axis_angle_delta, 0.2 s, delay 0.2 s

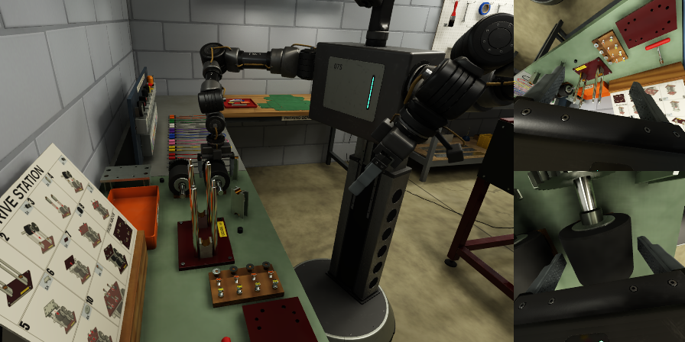R 436 -342 839, 0 0 -100, -94 34 0, 110. L 454 332 1123, 18 -43 -88, 92 40 0, 100. Camera 951 666 1394, -52 -74 -43, -83 56 4

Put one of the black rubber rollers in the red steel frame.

right position: 0.0 0.0 -2.6; rotation: 0.39 -0.80 -0.45 0.2
left position: 0.0 0.0 0.0
